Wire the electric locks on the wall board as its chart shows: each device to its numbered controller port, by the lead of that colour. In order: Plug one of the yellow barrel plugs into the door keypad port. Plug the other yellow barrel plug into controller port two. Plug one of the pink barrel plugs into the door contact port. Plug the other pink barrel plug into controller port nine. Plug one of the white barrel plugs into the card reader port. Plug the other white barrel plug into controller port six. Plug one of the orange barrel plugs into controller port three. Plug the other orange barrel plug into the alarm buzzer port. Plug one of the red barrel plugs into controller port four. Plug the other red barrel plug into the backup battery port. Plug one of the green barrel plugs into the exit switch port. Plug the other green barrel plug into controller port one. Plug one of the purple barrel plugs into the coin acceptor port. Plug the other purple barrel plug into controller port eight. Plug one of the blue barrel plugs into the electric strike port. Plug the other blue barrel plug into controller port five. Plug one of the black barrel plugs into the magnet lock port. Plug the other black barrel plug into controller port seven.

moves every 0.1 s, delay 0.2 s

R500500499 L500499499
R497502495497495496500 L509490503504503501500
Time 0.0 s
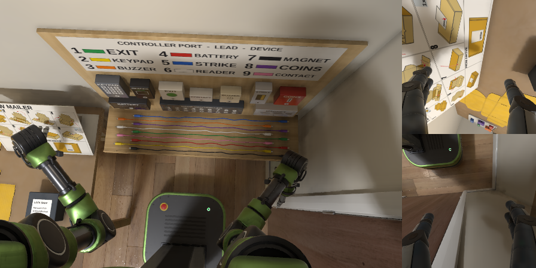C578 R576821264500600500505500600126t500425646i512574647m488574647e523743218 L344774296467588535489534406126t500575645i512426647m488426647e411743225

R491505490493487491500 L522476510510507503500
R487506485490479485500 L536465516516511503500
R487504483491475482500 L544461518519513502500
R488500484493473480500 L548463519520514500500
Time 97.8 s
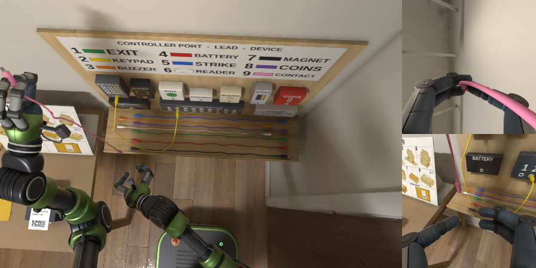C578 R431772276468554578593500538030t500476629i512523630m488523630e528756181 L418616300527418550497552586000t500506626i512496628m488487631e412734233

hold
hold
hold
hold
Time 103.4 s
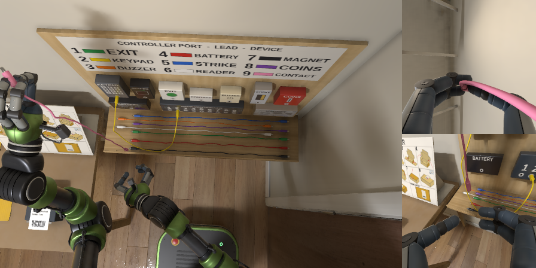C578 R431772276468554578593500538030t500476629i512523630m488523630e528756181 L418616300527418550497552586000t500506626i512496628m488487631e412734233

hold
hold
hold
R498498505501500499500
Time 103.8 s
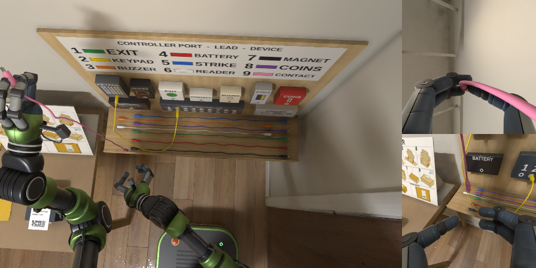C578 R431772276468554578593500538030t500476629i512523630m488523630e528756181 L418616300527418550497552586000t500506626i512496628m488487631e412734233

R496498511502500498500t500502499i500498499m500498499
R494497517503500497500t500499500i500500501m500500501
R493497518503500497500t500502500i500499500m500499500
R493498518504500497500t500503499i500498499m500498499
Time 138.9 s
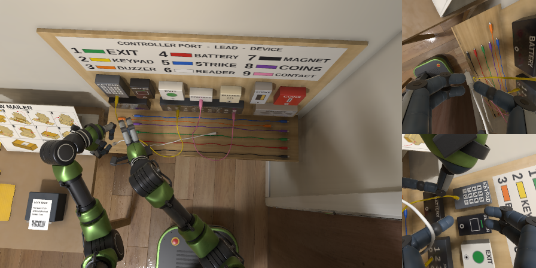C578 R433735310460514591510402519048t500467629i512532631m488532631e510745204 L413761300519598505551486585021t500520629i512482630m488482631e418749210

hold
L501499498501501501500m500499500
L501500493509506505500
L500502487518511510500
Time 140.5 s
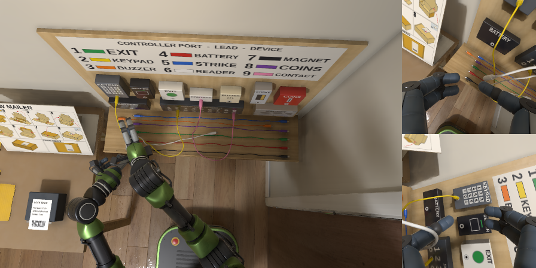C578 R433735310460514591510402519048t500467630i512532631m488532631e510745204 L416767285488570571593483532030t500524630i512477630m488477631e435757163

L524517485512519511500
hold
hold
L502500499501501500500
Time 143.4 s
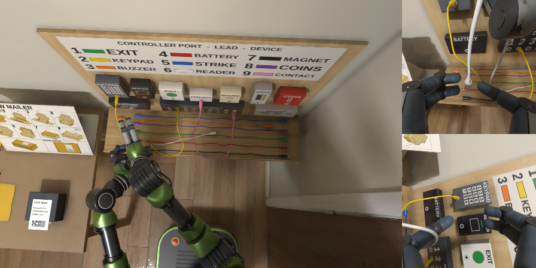C578 R433735310460514591510402519048t500467630i512532631m488532631e510745204 L428772298492549587598518498026t500522630i512479630m488479630e433757167

Lt500496500i500504500m500504500
L501499499t500495500m500505500
Lt500495500i500504500m500505500
Lt500495500i500504500m500505500
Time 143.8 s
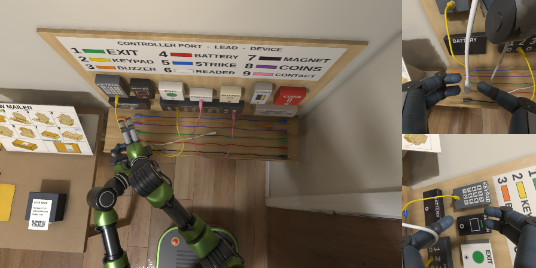C578 R433735310460514591510402519048t500467630i512532631m488532631e510745204 L428772299492549587598519498021t500519630i512482630m488482630e432757167

Lt500495500i500504500m500505500
Lt500495500i500504500m500505500
Lt500495500i500504500m500505500
Lt500495500i500504501m500505500
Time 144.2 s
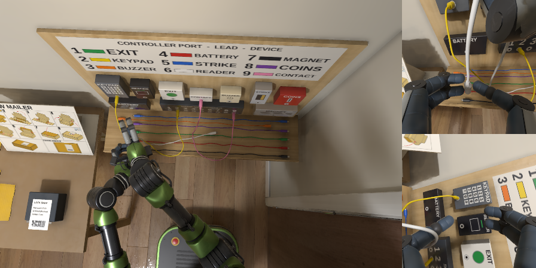C578 R433735310460514591510402519048t500467630i512532631m488532631e510745204 L428772299492548587598519498011t500514630i512486630m488487631e432757167

Lt500501500i500504501m500499500
Rt500500499 Lt500501499i500505500m500499499
Lt500495497i500502498m500504498
Lt500488493i500504496m500509496
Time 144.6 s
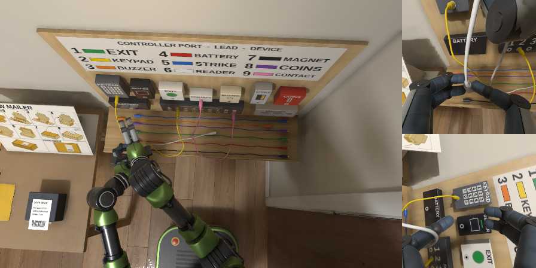C578 R433735310460514591510402519048t500467630i512532631m488532631e510745204 L428772299492548587598519498007t500512630i512490631m488488631e432757167

Lt500487492i500505496m500510495
Lt500490494m500510495
Rt500501500
Lm500511494
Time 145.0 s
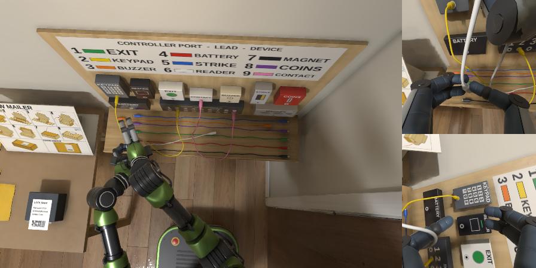C578 R433735310460514591510402519049t500466629i512532631m488532631e510745204 L428772299492548587598519498001t500508627i512492629m488488631e432757167

Lm500512494
Rt500501501
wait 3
R509505496492503505500t500491512i500509511m500509511
R518512494484507509500t500485517i500513515m500513515
R526517493477510511500t500485515
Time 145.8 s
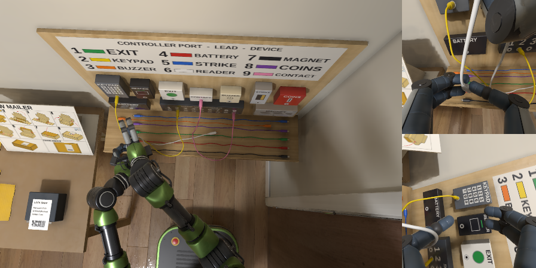C578 R433735310460514591510402519049t500467631i512532631m488532631e510745204 L428772299492549587598519498001t500508628i512492629m488488631e432757167

R529519493475511512500t500491507i500507506m500507506
R529520492474511512500t500498500 Li500504498m500513493
R529521491475511512500i500502501m500502501 Lm500513492
R529523487477512513500
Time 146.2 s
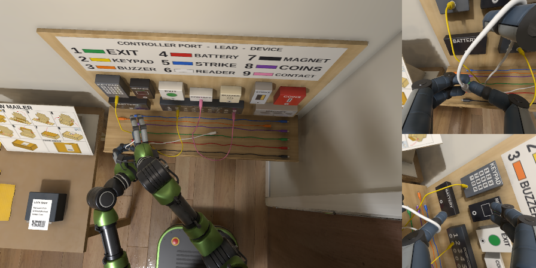C578 R441741308467532589525412541080t500450648i512547646m488547646e512745205 L428772299492548587598519498001t500508627i512493629m488488631e432757167

R528524482479513516500
R526525475484515519500 Lt500491495i500504497m500514492
R523524471488516522500 L500497498501501501500
R521524468491517523500 L498488499508504506500m500514491
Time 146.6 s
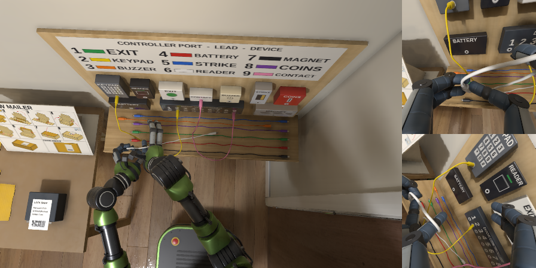C578 R451750304473550582545431557080t500451646i512548646m488548646e516747205 L428772299492548587598519498000t500508628i512493629m488488631e432757167

R519524468491517523500 L494477500516508512500i500504498
R518524469491517523500 L492469501523511517500
R518523470490517523500 L491466501525512519500
R518523470490517523500 L491466501526511520500
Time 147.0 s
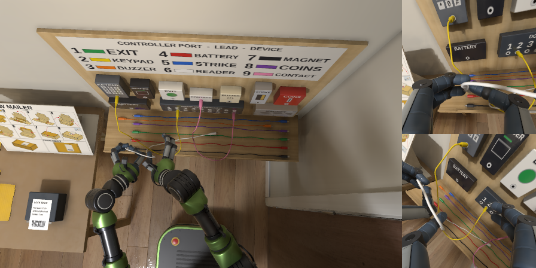C578 R458759293475554581574457551080t500451646i512548646m488548646e528754189 L427766299494535594595530495000t500508628i512494628m488488631e433757165

R517521472490515522500t500504499i500495499m500495499 L491466502526510521500
R512515480493511515500t500511490i500488489m500488489 L491466502526510521500
Rt500512488i500487487m500487487 L490465502526509522500
R502501496499502503500t500513486i500488487m500488487 L490465502526508523500
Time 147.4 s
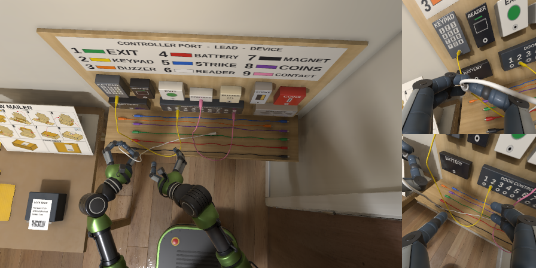C578 R463766284476557579589481541075t500453645i512545646m488545646e535757179 L424755300501509600586551495000t500508628i512494628m488488631e434757164

Rt500512491i500489493m500489493 L490464503526506523500
Rt500511496i500490497m500490497 L492462503526504523500
Rt500501499i500499499m500499499 L493459502526502523500
Rt500504498i500496499m500497499 L494455502526499523500m500515490
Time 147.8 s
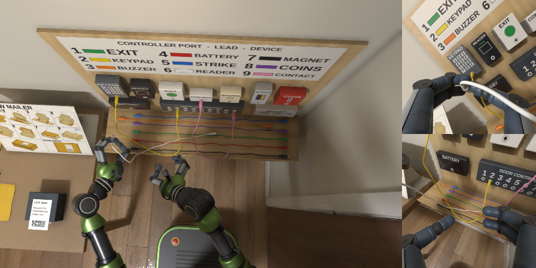C578 R464767283476557578591486539041t500470630i512528631m488528631e537757176 L421743301511481597569572506000t500508628i512494628m488488631e434757166

R499500498t500502499i500499499m500499499 L496452502527497522500
R492501497500500501500t500505499i500496499m500496499 L497450503527495521500
R483503495500500502500t500504499 L498448503527493521500
R476503494500501503500t500501501i500499501m500499501 L498445504526491520500
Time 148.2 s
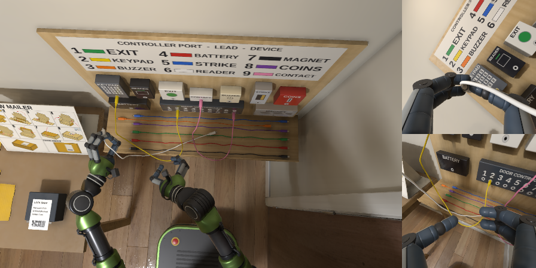C578 R464767283476557578591486539033t500474629i512525630m488525630e537757176 L419727302519456588548582530000t500508628i512494628m488489630e433758170

R473504493500501503500t500501500i500499500m500499500 L498443503526489519500
R473504493500501504500t500499501i500500501 L499441502524489517500t500490495m500516489
R473503493501500504500 L499442501522490516500
R473503493501500504500 L500445501519492513500i500504498
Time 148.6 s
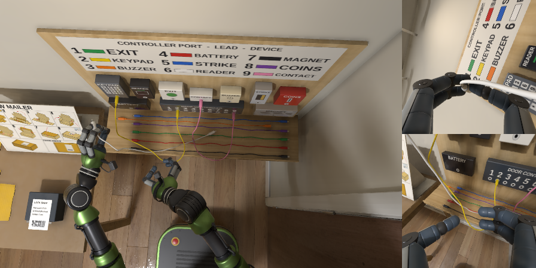C578 R455769281475557578592489537029t500477629i512523631m488523630e535757177 L418706304524435572521576562000t500508628i512494628m488489630e430758176

R473503493500500504500 L500450500515494510500
R473504493500500504500 L501456499512496508500
R473504493500500504500 L500461499509497506500
R473504493500499504500 L501468498506498504500
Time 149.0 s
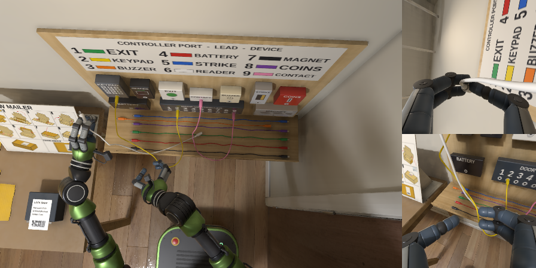C578 R447770279473555579593492537030t500476629i512523631m488523630e533757178 L418690304528426561507565575000t500508628i512494628m488489630e428757182

R473503493500499504500 L501472498505499503500
R473503493500499504500 L501475498504500502500
R475503493500500504500 L501476498503500502500
R482502495 L501477498502500502500
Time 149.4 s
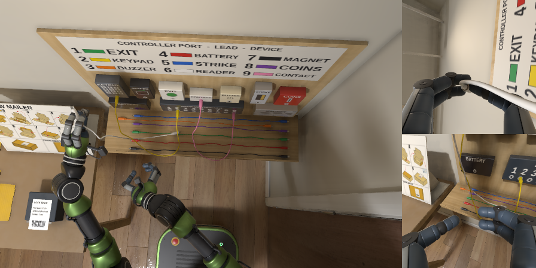C578 R436772277470554578593497538030t500476629i512523631m488523630e530756180 L418679304531423556502559581000t500508628i512495628m488489630e425756189

R491501496500500502500 L501477497502501502500
L501478497i500503499m500517488
L502478497501501501500
L502477497501501501500
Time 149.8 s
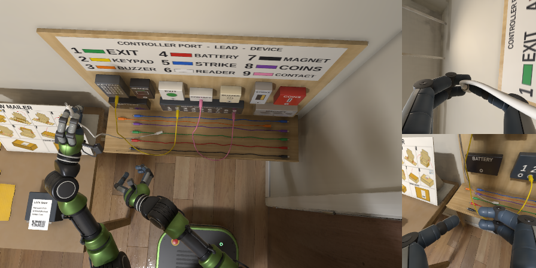C578 R431772276469553578593499537030t500476629i512523631m488523630e528756181 L417671303533423554502558582000t500508628i512494628m488489630e424755194

L502477498
L501477497
L501478497501500501500
R501499499 L501475497
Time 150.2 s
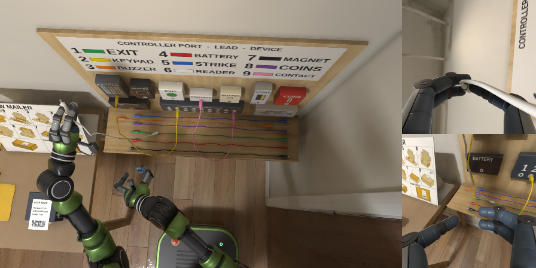C578 R431772276468553578593500538030t500476629i512523631m488523630e528756181 L418665303534422553502557582000t500508628i512494629m488489630e422754197

L502471497502500501500
L502464497
L502458496
L502449495501499500500
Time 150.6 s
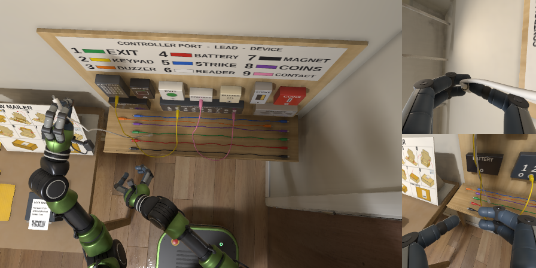C578 R431772276468553578593500538030t500476629i512523631m488523630e528756181 L418655302535422552501556583000t500508628i512494629m488489630e419752204

L502442494502498500500
L503438494502497499500
L503436494502496498500
L503436495502495496500
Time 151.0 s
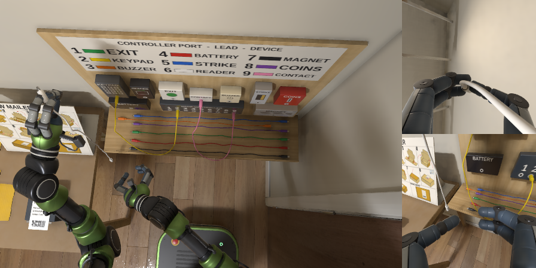C578 R431772276468553578593500538030t500476629i512523631m488523630e528756181 L418637301534421551500554584000t500508628i512494629m488489630e415746217

L503439494502495496500
L502456495502496497500
L502476496
hold
